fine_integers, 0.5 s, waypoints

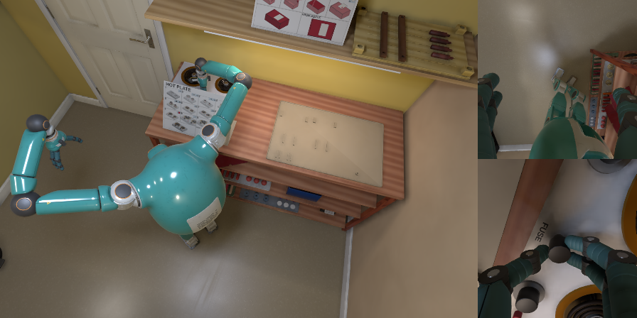R 441 -476 960, 3 -1 -100, 88 -47 3, 16, tips 0 -17 145, 12 16 145, -12 17 146. L 362 320 1189, 0 0 -100, 47 -88 0, 126, tips 0 75 145, 12 -74 147, -12 -74 147. Base. Camera -570 153 2313, 33 -32 -89, -65 -76 3
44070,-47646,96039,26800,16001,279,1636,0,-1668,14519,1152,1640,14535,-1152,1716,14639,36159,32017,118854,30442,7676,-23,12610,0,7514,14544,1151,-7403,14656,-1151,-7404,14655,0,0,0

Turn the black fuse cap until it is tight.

44057,-47741,95525,26799,15988,248,122,0,-402,13976,1151,938,14434,-1151,678,14281,36202,31984,118828,30446,7681,-37,12610,0,7514,14544,1152,-7403,14656,-1152,-7404,14655,-3,1,0
